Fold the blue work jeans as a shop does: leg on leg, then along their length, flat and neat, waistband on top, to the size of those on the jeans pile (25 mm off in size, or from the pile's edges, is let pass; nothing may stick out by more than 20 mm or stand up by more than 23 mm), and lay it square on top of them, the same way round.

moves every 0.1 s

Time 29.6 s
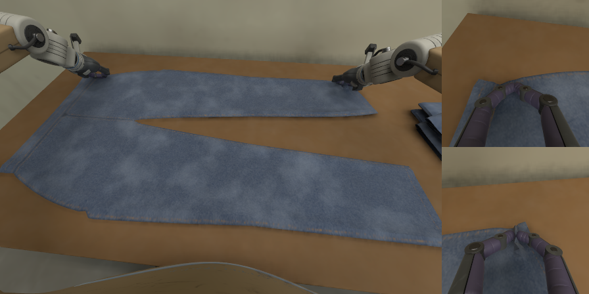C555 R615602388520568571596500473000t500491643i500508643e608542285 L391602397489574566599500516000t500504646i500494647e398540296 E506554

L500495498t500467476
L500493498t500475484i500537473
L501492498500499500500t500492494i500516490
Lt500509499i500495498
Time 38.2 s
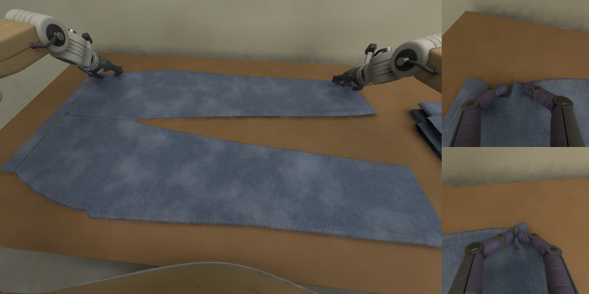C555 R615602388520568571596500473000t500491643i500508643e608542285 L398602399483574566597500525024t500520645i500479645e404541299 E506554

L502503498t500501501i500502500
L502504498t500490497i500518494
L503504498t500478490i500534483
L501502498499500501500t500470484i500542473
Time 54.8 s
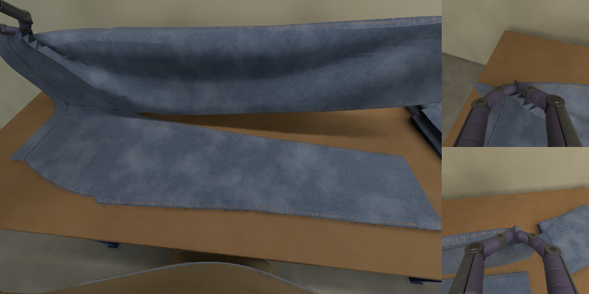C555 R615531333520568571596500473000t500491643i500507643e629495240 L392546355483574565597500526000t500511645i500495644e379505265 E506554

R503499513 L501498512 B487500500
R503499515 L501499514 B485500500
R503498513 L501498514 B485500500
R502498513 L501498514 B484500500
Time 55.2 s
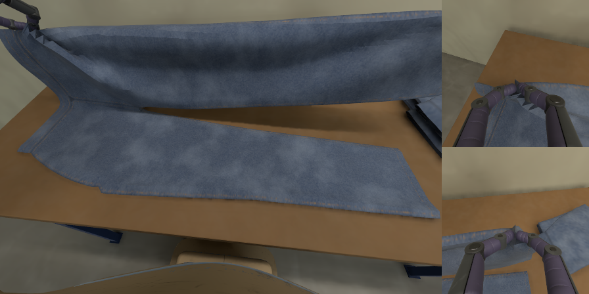C555 R616531338520568571596500473000t500491643i500507643e627495243 L393546360483574565597500526000t500511645i500495644e382504268 E506554

R502499515 L501499515 B484500500
R503499515 L501499515 B483500500
R503499515 L501498516 B483500500
R502499514 L501498515 B484500499
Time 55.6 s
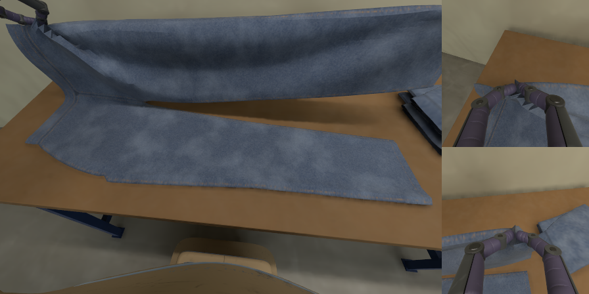C555 R617531346520568571596500473000t500491643i500507643e624494249 L394546368483574565597500526000t500511645i500495644e387503273 E506554

R502499515 L501499515 B483500499
R503498516 L501498516 B483500500
R503498515 L500498514 B484500500
R503498515 L500498514 B484500500
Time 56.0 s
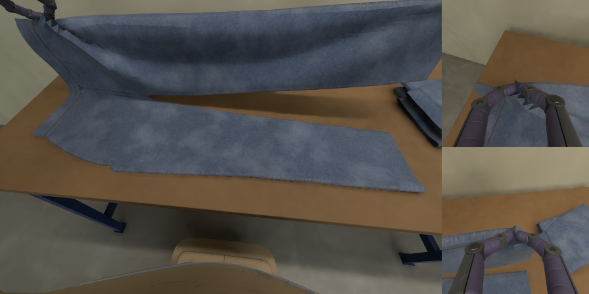C555 R617531353519568571596500473000t500491643i500507643e620494254 L394546376483574565597500526000t500511645i500495644e392502279 E506554

R503499515 L501499515 B484500500
R502498513 L501498514 B484500500
R502499513 L501498513 B485500500
R503499512 L500498512 B486500500
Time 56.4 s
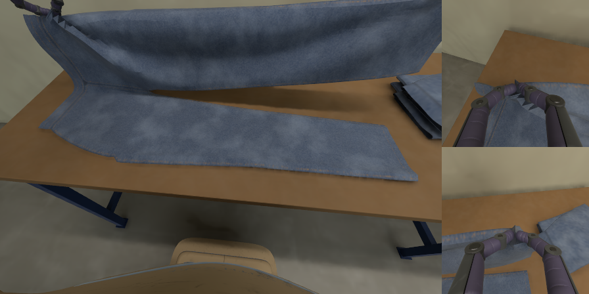C555 R618531360519568571596500473000t500491643i500507643e616494259 L395546382483574565597500526000t500511645i500495644e398503284 E506554

R503499512 L501498512 B487500500
R502498511 L500499512 B487500500
R502498510 L500498510 B488500500
R502498509 L500498508 B489500500
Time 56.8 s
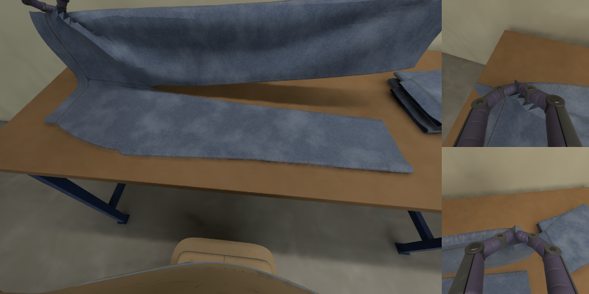C555 R618531365519568571596500473000t500491643i500507643e612495263 L395546388483574565597500526000t500511645i500495644e404503288 E506554

R502499508 L500498508 B490500500
R502499507 L500499507 B492500500
R502499506 L500498506 B493500500
R502499505 L500499505 B494500500
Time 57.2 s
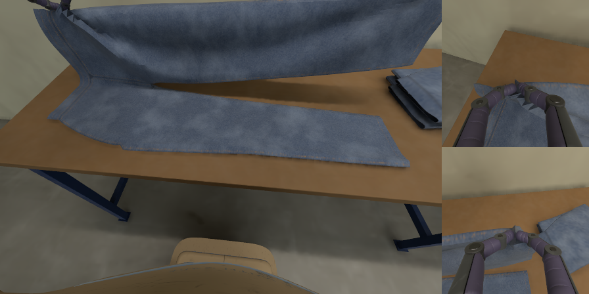C555 R618531369519568571596500473000t500491643i500507643e609496266 L396546391483574565597500525000t500511645i500495644e410505292 E506554

R502498503 L500498502 B495500500
R501498502 L499498501 B496500500
B497500500
R502499499
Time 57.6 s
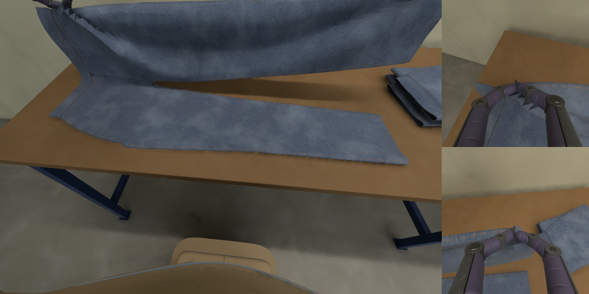C555 R619531371519568571596500473000t500491643i500507643e607496268 L396546393483574565597500525000t500511645i500495644e413506294 E506554

L499499498
R501499498500501500500 L499499498
hold
hold
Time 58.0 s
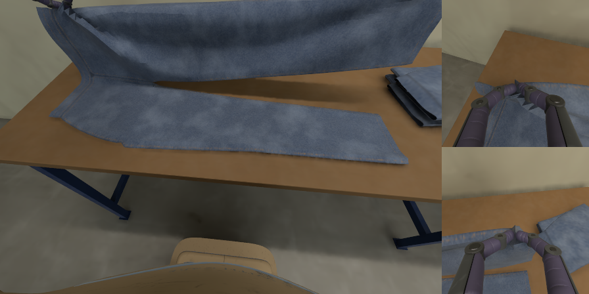C555 R619531371520568571596500473000t500491643i500507643e607496268 L396546394483574565597500525000t500511645i500495644e414506294 E506554

R500499498 L501499497
R500499498 L501499497
L500499497500500500500
hold
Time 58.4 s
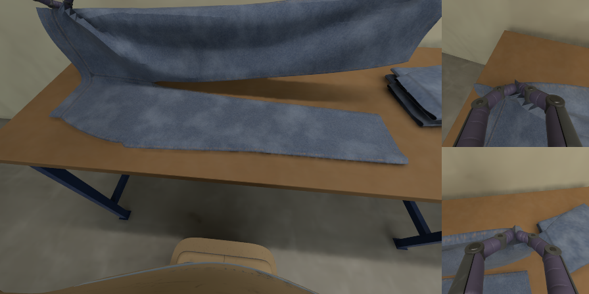C555 R618531371520568571596500473000t500491643i500507643e607496268 L396546394483574565597500525000t500511645i500495644e414506294 E506554

hold
hold
hold
hold
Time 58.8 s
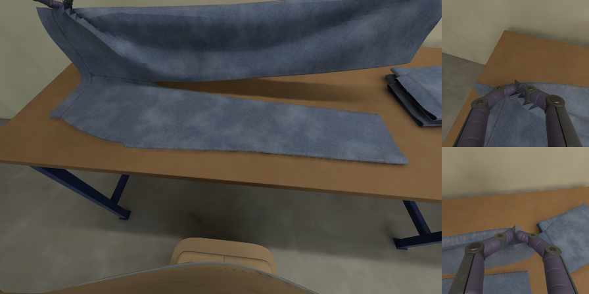C555 R618531371520568571596500473000t500491643i500507643e607496268 L396546394483574565597500525000t500511645i500495644e414506294 E506554

hold
hold
hold
hold
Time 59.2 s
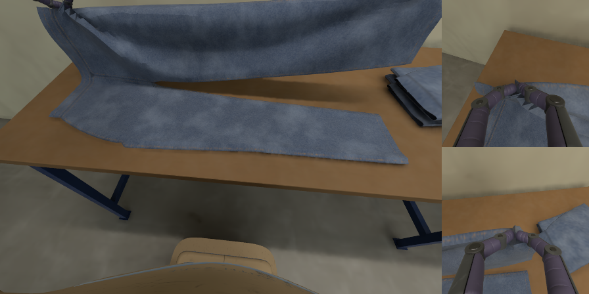C555 R618531371520568571596500473000t500491643i500507643e607496268 L396546394483574565597500525000t500511645i500495644e414506294 E506554

hold
hold
hold
hold
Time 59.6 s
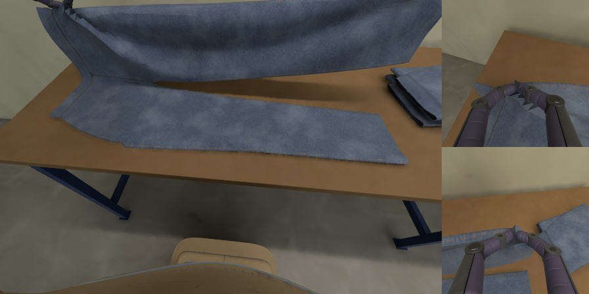C555 R618531371520568571596500473000t500491643i500507643e607496268 L396546394483574565597500525000t500511645i500495644e414506294 E506554

hold
hold
hold
hold
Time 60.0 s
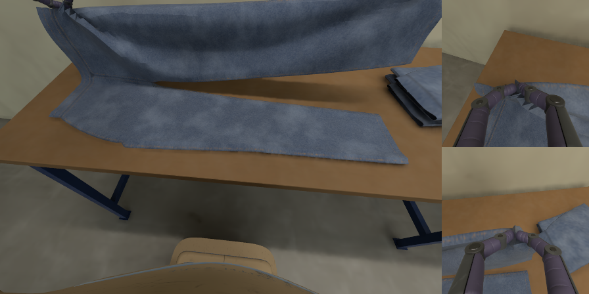C555 R618531371520568571596500473000t500491643i500507643e607496268 L396546394483574565597500525000t500511645i500495644e414506294 E506554

hold
hold
hold
hold
hold
